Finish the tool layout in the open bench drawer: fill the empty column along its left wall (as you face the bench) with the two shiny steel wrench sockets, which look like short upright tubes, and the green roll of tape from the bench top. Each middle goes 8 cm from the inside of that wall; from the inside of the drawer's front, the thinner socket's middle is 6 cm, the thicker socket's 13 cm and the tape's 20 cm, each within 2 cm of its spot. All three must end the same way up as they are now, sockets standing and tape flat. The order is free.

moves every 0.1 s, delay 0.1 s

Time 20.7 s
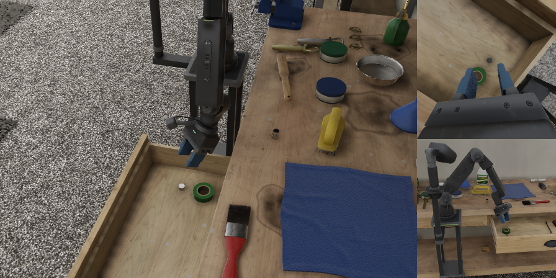C544 R489721459457587476451500587043

R531471510501481499500
R532475509501481499500
R533478509501481500500
R535481508501480500500
R537483508501481499500
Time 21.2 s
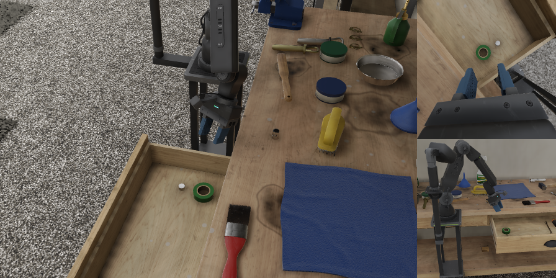C544 R506706464468588465424499565043

R539486508502481499500
R541488507502481499500
R543490507501481499500
R546491507501481499500
R550494506501481499500
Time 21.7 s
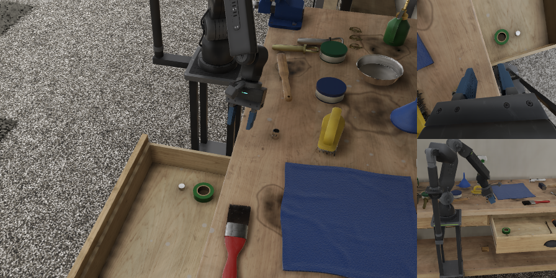C544 R529698468484589458405499532043

R552496506501483499500
R544498505501487499500
R532500504501492499500
R517501501500496499500
hold
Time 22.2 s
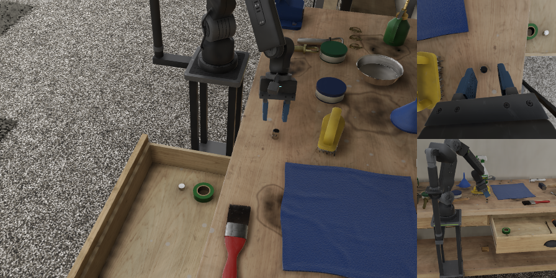C544 R550696470495590457401499510043

hold
hold
hold
R499507499500500500509
R498514497
R498520495
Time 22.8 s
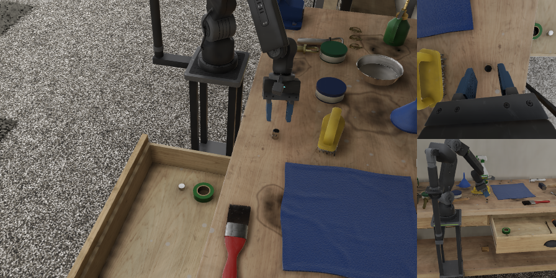C544 R551698470496590456400500509043

R499522493
R500521494
R500517495
R500512497
R500509498
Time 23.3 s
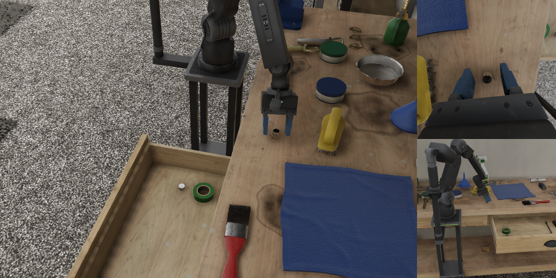C544 R550708467496590456400500509052

R500505498
R500502499
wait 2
R500500500500500500460
R500500500500500500460
R500500500500500500460
hold
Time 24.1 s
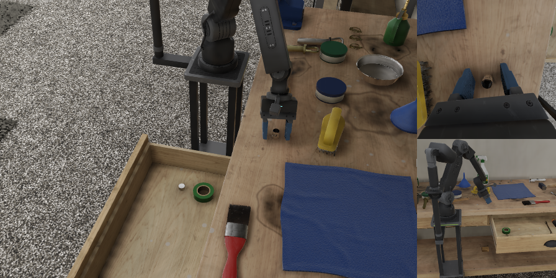C544 R550710466496590456400500509052

hold
R500500500500500500460
R500500500500500500465
hold
hold
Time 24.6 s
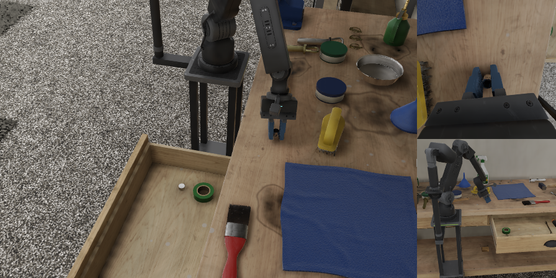C544 R550710466496590456400500509016

hold
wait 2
R497490500
R491481499
R475479497500503500500
R460483496501507500500
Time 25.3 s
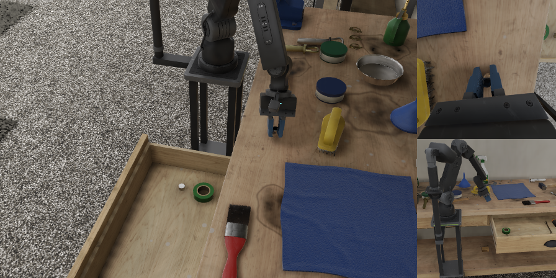C544 R548705466496590456400500509016

R450490495500512500500
R447497494500516500500
R448504494500518500500
R451509495500518501500
R455513496500519501500
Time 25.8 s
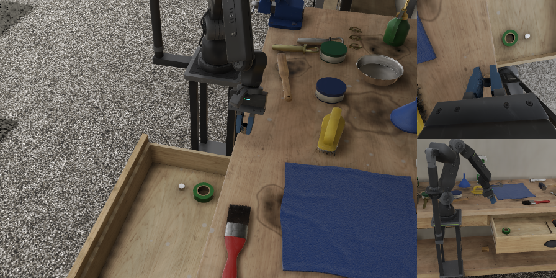C544 R522703464486590459406501533016

R457514496500519500500
R459516496500519500500
R460518495500519501500
R460520495500519501500
R459521496500518501500
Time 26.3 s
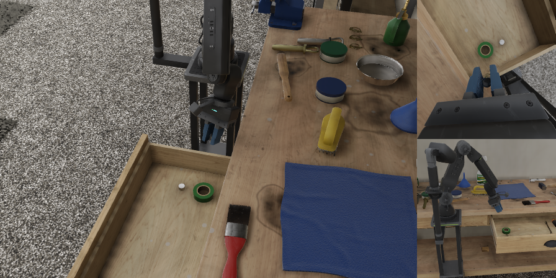C544 R500711462473590466422500563016

R458524496500518500500
R456526496500518500500
R455529496500517500500
R456531496500514501500
R460534496500508501500
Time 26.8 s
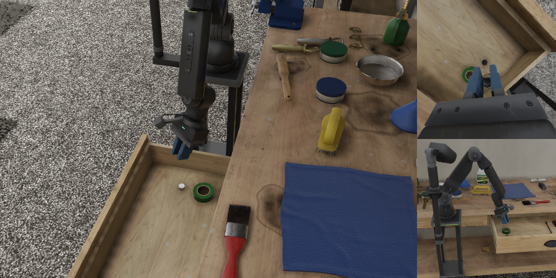C544 R480723461465590476443500582016

R465535497
R477532498500501500500
R488525500
R496514500
R499505500
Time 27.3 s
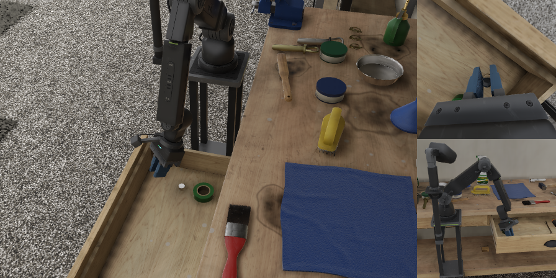C544 R464740460462590479450499587016

hold
R501500500
hold
R501504500
R501512500499500500500
R500517500
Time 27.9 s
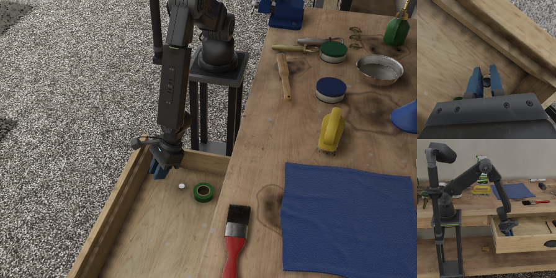C544 R464742460462590479450500587016

R500517500
R500514499
R500511499
R500508500
hold
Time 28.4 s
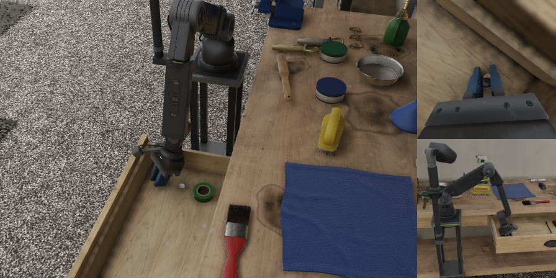C544 R464750460462590478450500587016

hold
R500500500500499500533
hold
hold
hold
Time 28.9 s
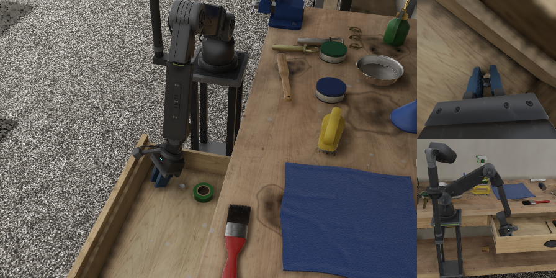C544 R464750460462590478449500586025

hold
hold
hold
hold
R500499500
R500491499
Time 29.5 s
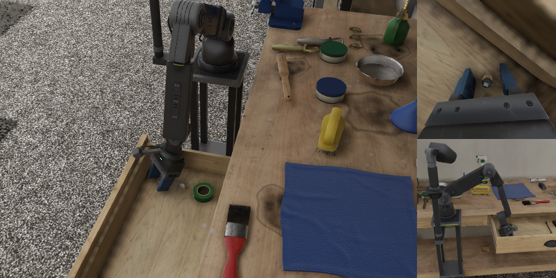C544 R464750460462590478449500586050

R500480499
R501467498
R501457498
R502450498
R503449500
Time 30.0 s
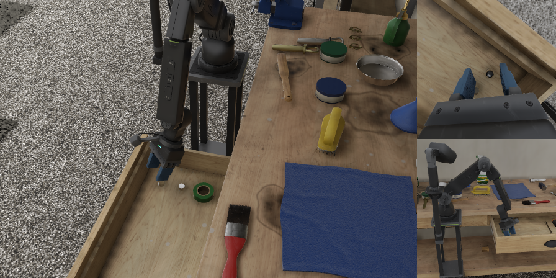C544 R465732459462590478449500586050

R504450501
R504452501
R504461500
R503473501
R501487500
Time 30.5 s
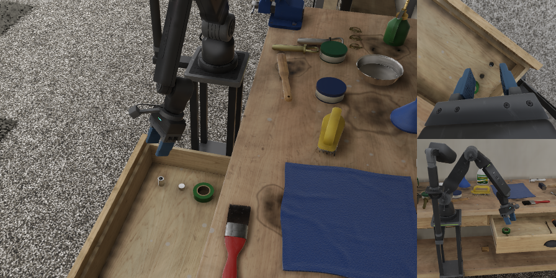C544 R467711459462590477449500586050

R500496500
hold
hold
hold
hold
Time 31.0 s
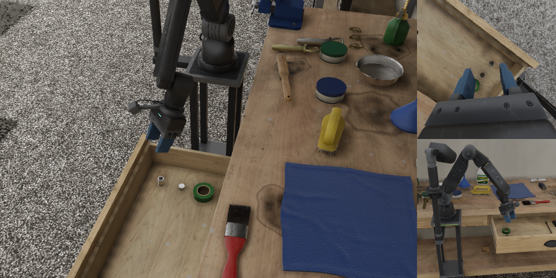C544 R467709459462590478449500586050

hold
hold
hold
hold
hold
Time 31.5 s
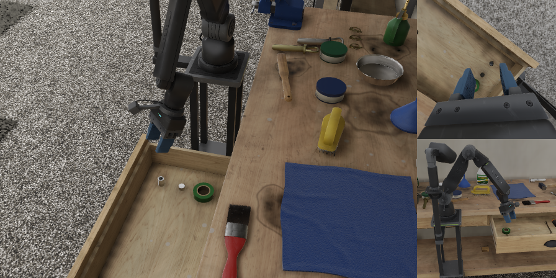C544 R467709459462590478449500586050

done
